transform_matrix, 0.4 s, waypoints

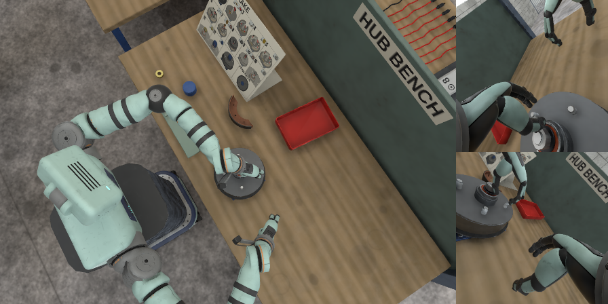R 487 -343 151, 0 0 -100, 94 35 0, 57, tips 13 4 104, 20 73 105, 6 74 106. L 534 -153 143, 0 0 -100, -80 60 0, 32, tips 15 -22 103, 20 -66 106, 5 -66 105. Base. Camera 402 -223 1235, 10 16 -98, 86 -51 0
right matrix: -0.345 0.938 0.000 0.487 0.938 0.345 0.005 -0.343 0.005 0.001 -1.000 0.151; gripper: 0.057; thumb: 0.013 0.004 0.104; index: 0.020 0.073 0.105; middle: 0.006 0.074 0.106
left matrix: -0.596 -0.803 -0.001 0.534 -0.803 0.596 0.003 -0.153 -0.002 0.003 -1.000 0.143; gripper: 0.032; thumb: 0.015 -0.022 0.103; index: 0.020 -0.066 0.106; middle: 0.005 -0.066 0.105
base: 0.000 0.000 0.000

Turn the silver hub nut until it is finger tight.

right matrix: -0.345 0.938 -0.001 0.487 0.938 0.345 0.003 -0.342 0.003 0.001 -1.000 0.152
left matrix: -0.589 -0.808 -0.001 0.531 -0.808 0.589 0.003 -0.151 -0.002 0.003 -1.000 0.142; gripper: 0.043; thumb: 0.015 -0.010 0.105
